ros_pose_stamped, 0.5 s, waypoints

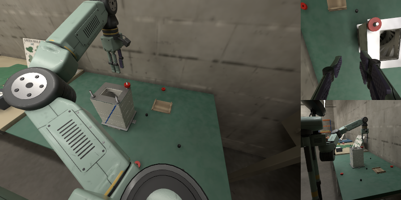R 680 324 293, 0 0 -100, -99 12 0, 40. Base. Camera 233 23 571, 67 20 -71, 28 -96 0
pose: {position: {x: 0.6799, y: 0.3236, z: 0.2935}, orientation: {x: -0.664, y: 0.748, z: -0.002, w: 0.000}}
gripper: {position: 0.0396}
base: {forward: 0.0000, left: 0.0000, turn_left: 0.000}

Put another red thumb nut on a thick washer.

pose: {position: {x: 0.7949, y: 0.2174, z: 0.1990}, orientation: {x: -0.733, y: 0.680, z: -0.002, w: 0.003}}
base: {forward: 0.0000, left: -0.0001, turn_left: 0.000}
